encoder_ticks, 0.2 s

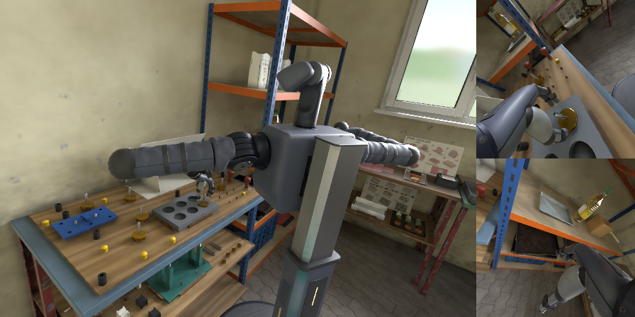R joints 101 107 -93 129 -101 63 -158, 390 -431 230, 0 0 -100, 100 5 0, 96, tips 15 -12 123, 21 106 124, 4 106 125, -13 107 122, -28 104 102. L joints 41 81 -66 133 73 -40 -9, 358 223 77, 0 0 -100, -52 85 -1, 56, tips 15 -12 124, 24 -82 125, 7 -83 125, -10 -39 65, -21 -39 59. Torso joints 715. Base. Camera -585 569 632, 84 -44 -33, -42 -90 12
3198,3265,993,3512,904,2765,245,96,15,-12,123,21,106,124,4,106,125,-13,107,122,-28,104,102,2516,2975,1293,3562,2884,1596,1945,56,15,-12,124,24,-82,125,7,-83,125,-10,-39,65,-21,-39,59,715,0,0,2048

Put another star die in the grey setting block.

3197,3264,992,3511,904,2765,245,96,15,-12,123,21,106,124,4,106,125,-13,107,122,-28,104,102,2557,2894,1319,3499,2905,1527,1949,59,15,-10,124,24,-84,125,6,-84,125,-10,-40,66,-21,-39,60,715,0,0,2048
